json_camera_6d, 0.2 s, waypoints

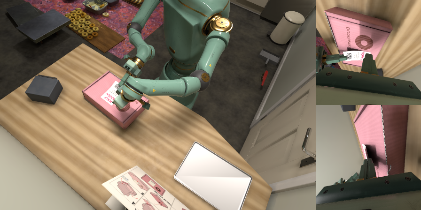R -185 -106 966, -60 80 -6, 17 21 96, 0. L -167 -13 860, -41 23 88, -61 65 -45, 0. Base. Camera 873, 8 -52 -85
{"right": {"position": [-0.185, -0.106, 0.966], "rotation": [-0.783, -0.564, 0.260, 0.171, 0.206, 0.963], "gripper": 0.000}, "left": {"position": [-0.167, -0.013, 0.860], "rotation": [0.675, 0.727, 0.126, -0.614, 0.649, -0.449], "gripper": 0.000}, "base": [0.000, 0.000, 0.000]}

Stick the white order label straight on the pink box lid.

{"right": {"position": [-0.185, -0.102, 0.976], "rotation": [-0.783, -0.565, 0.260, 0.172, 0.204, 0.964], "gripper": 0.000}, "left": {"position": [-0.180, -0.020, 0.869], "rotation": [0.675, 0.727, 0.128, -0.614, 0.649, -0.450], "gripper": 0.000}, "base": [0.000, 0.000, 0.000]}
